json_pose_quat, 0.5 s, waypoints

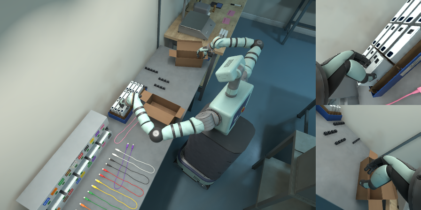R 446 -338 220, 0 0 -100, 99 17 0, 27, tips 12 20 104, 20 59 105, 5 59 105. L 616 398 114, -1 2 -100, -98 -20 1, 18, tips 13 -24 104, 20 -55 105, 5 -54 105. Base. Camera -84 922 1348, 35 -46 -81, -77 -64 3
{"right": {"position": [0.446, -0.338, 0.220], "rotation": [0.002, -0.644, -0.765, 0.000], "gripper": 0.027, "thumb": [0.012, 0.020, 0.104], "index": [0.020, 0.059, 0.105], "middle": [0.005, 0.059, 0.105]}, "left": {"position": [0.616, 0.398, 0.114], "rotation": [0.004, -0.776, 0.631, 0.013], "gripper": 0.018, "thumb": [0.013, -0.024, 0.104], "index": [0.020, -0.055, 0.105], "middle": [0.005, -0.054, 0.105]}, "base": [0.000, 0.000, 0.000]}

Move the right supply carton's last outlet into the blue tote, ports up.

{"right": {"position": [0.445, -0.338, 0.220], "thumb": [0.012, 0.019, 0.104]}, "left": {"rotation": [0.004, -0.776, 0.631, 0.012], "gripper": 0.027, "thumb": [0.013, -0.018, 0.104], "index": [0.020, -0.061, 0.105], "middle": [0.005, -0.061, 0.105]}}
